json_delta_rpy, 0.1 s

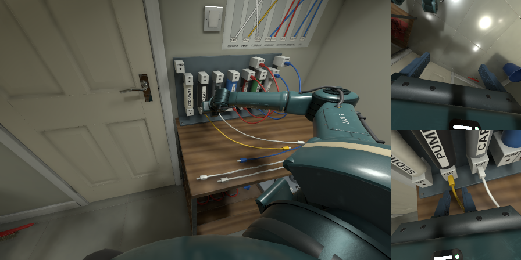R 568 -447 106, 67 -28 -69, -40 -92 -2, 26. L 301 379 210, 0 -1 -100, 1 100 -1, 110. Base. Head -34 38. Camera 101 -48 460, 65 -44 -61, -56 -83 0

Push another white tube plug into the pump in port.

{"right": {"position": {"x": -18.9, "y": -8.7, "z": 0.9}, "rotation": {"roll": 0.0, "pitch": 0.0, "yaw": -3.9}}}
